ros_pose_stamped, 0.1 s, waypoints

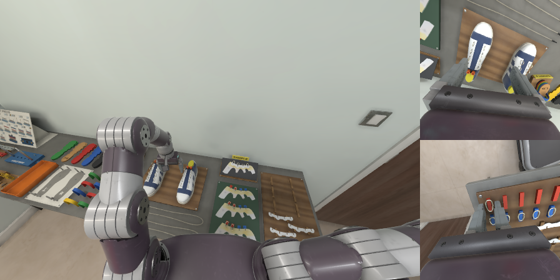R 101 -534 31, 0 1 -100, 18 98 1, 23. L 454 213 251, 0 0 -100, 0 100 0, 94. Base. Camera 23 -1 886, 72 2 -69, 2 -100 0
right_pose: {position: {x: 0.1005, y: -0.5336, z: 0.0310}, orientation: {x: -0.092, y: -0.996, z: -0.004, w: 0.001}}
right_gripper: {position: 0.0226}
left_pose: {position: {x: 0.4542, y: 0.2131, z: 0.2511}, orientation: {x: 0.000, y: -1.000, z: 0.000, w: 0.001}}
left_gripper: {position: 0.0940}
base: {forward: 0.0000, left: 0.0000, turn_left: 0.000}

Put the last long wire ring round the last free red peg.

right_pose: {position: {x: 0.0986, y: -0.5366, z: 0.0186}, orientation: {x: -0.092, y: -0.996, z: -0.001, w: 0.001}}
left_pose: {position: {x: 0.4546, y: 0.2131, z: 0.2509}, orientation: {x: 0.000, y: -1.000, z: 0.000, w: 0.000}}
base: {forward: 0.0001, left: 0.0001, turn_left: 0.000}
